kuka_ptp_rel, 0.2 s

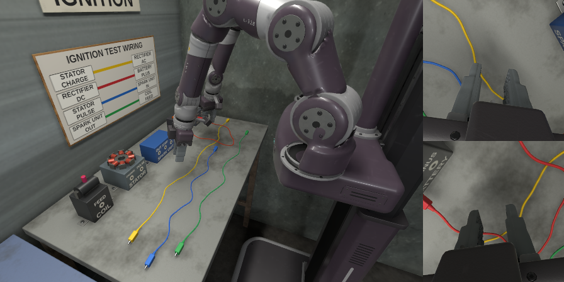R joints -1 42 9 108 -36 13 72, 477 -209 90, 16 -12 -98, -60 -80 0, 30. L joints -17 31 31 96 -27 14 84, 463 90 91, 20 5 -98, 66 -75 10, 30. Torso joints 761. Base. Camera 120 619 535, 32 -79 -53, -92 -39 1

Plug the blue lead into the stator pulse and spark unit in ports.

R: PTP_REL {A1 -3.41, A2 -1.95, A3 3.20, A4 -0.71, A5 -2.42, A6 1.82, A7 12.68}
R: GRIP(29.7)
L: PTP_REL {A1 4.99, A2 -4.79, A3 5.74, A4 0.77, A5 -6.02, A6 -0.07, A7 8.72}
L: GRIP(29.7)
